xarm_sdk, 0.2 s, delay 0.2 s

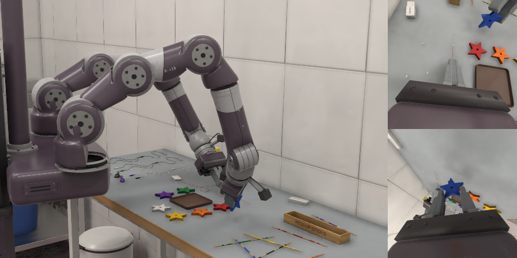R 490 -146 66, 26 66 -70, -73 -35 -59, 37. L 553 25 30, 15 -73 -67, -98 -21 0, 0. Base. Camera -219 -1451 569, 40 89 -21, 91 -41 0
right.set_servo_cartesian([490.1, -146.4, 66.5, -139.8, 23.1, -46.1])
right.set_gripper_position(334)
left.set_servo_cartesian([553.0, 25.0, 30.1, 179.8, -48.1, -77.9])
left.set_gripper_position(0)
base.move(0.0, 0.0, 0.0)

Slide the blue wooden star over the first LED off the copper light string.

right.set_servo_cartesian([546.0, -130.5, 64.4, -139.5, 23.5, -57.4])
right.set_gripper_position(286)
left.set_servo_cartesian([552.1, 29.4, 54.1, 179.7, -48.1, -77.9])
left.set_gripper_position(14)
base.move(-0.1, 0.1, 0.0)
